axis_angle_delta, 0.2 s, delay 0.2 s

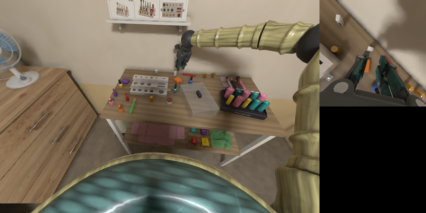R 918 3 112, 35 11 -93, 51 -85 9, 29. Camera 126 14 581, 63 11 -77, 18 -98 0

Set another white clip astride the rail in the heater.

position: 1.7 1.8 -3.4; rotation: -0.06 0.99 0.13 7.6
